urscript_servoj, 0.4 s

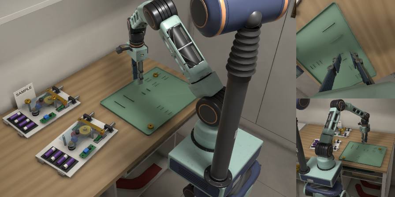R joints 2 44 -24 89 21 53 -104, 550 -175 88, -1 1 -100, 94 -33 -2, 37. Torso joints 366. Base. Camera -357 794 1068, 50 -58 -64, -75 -66 0
servoj([0.0394, 0.7641, -0.4191, 1.5498, 0.3636, 0.9224, -1.8178])
rq_move(186)
set_torso([0.366])
set_base([0.000, 0.000, 0.0000])

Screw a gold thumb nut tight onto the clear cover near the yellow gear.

servoj([0.2888, 0.9152, -0.3562, 1.2729, 0.3231, 1.0216, -2.1924])
set_base([0.000, 0.000, -0.0001])
